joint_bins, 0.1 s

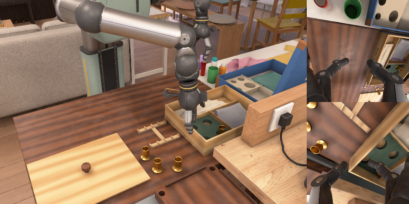R joints 100 18 -110 69 -68 14 20, 671 -113 908, 11 11 -99, -53 85 3, 45, tips 0 -32 145, 23 102 129, 0 31 147, -23 103 129. L joints 128 60 -118 142 -71 7 -15, 396 229 979, 17 -11 -98, 98 -9 18, 40, tips 0 30 145, 23 -102 129, 0 -28 147, -23 -103 129. Torso joints 698. Base. Camera 1165 -716 1505, -63 54 -55, 65 76 0

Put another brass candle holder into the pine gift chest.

130 134 126 135 126 125 123 91 128 128 128 128 128 128 128 128 128 128 128 128 128 128 128 128 128 128 128 82 128 128 128 128 128 128 128 128 128 128 128 128 128 128 128 128
